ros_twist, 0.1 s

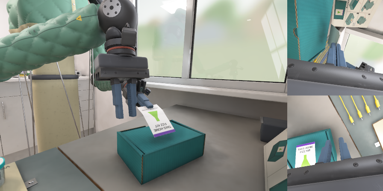R 746 -40 915, 20 -4 -98, -20 -98 0, 20. L 679 98 892, 92 -18 -35, 34 -7 94, 0. Base. Camera 988 -216 1004, -72 68 -17, 68 73 2

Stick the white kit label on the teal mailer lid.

right_twist: {linear: {x: 0.028, y: 0.119, z: -0.042}, angular: {x: 0.00, y: 0.00, z: 0.00}}
right_gripper: {position: 0.020}
left_twist: {linear: {x: -0.009, y: 0.019, z: -0.092}, angular: {x: 0.00, y: 0.00, z: 0.00}}
left_gripper: {position: 0.000}
cmd_vel: {linear: {x: 0.000, y: 0.000}, angular: {z: 0.00}}
